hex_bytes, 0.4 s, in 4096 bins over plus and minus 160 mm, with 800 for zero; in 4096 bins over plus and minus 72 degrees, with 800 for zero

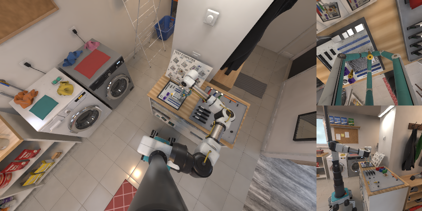R 259 971 492, 1 100 -4, 3 -5 -100, 14, tips 0 -10 199, 12 8 199, -13 8 199. Base. Camera 1062, 0 93 36, 100 0 0

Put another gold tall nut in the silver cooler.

7FE80F85A8437FE800FFF800800800800800800800800800800800800
